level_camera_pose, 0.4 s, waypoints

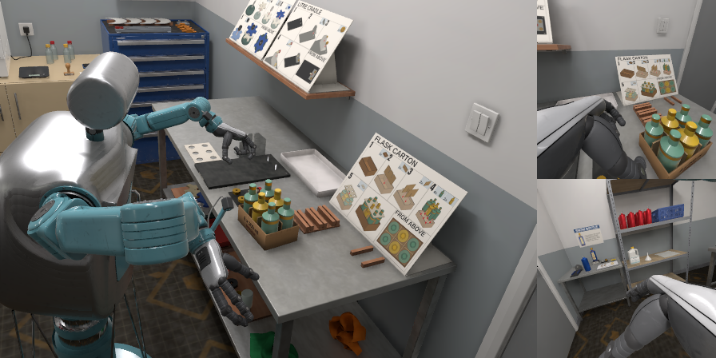R 16 651 668, 78 61 -9, -11 0 -99, 96, tips 15 -12 123, 21 106 124, 4 106 125. L -36 693 1332, 28 77 -58, -91 1 -42, 38, tips 15 -8 119, 16 -80 114, 6 -43 74. Base. Camera 872, 4 49 87, 100 -8 0
R504663417578561491489500401096t500500500i500500500m500500500 L491673583528577442409501458038t500500500i500500500m500500500 B500500500

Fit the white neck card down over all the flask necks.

L474679620516593466409500458027t500491488i501505493m500500501
